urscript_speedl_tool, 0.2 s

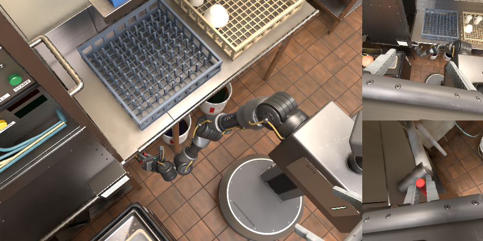R -193 1579 355, -64 59 49, 77 50 41, 15. L 273 638 32, -54 66 51, 78 17 61, 110. Camera 2305, 0 95 33, 100 0 0

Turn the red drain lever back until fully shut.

speedl(in_tool([0.002, 0.042, 0.010, 0.11, -0.01, 0.69]), a=5) # right
rq_move(255) # right
speedl(in_tool([0.000, 0.000, 0.000, 0.00, 0.00, 0.00]), a=5) # left
rq_move(0) # left
